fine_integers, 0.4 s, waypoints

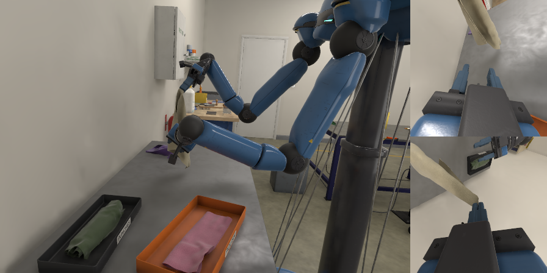R 602 -133 392, 39 73 -57, -29 68 67, 2. L 583 87 201, 33 -82 -47, -82 0 -57, 44. Base. Camera 418 998 469, 7 -97 -24, -100 -8 5
60160,-13251,39161,-1464,24184,10808,166,58323,8666,20061,14639,-20347,14584,4399,0,0,0

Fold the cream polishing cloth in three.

60182,-13254,39184,-1482,24175,10807,40,58321,8671,20064,14638,-20348,14585,4399,-1,13,2
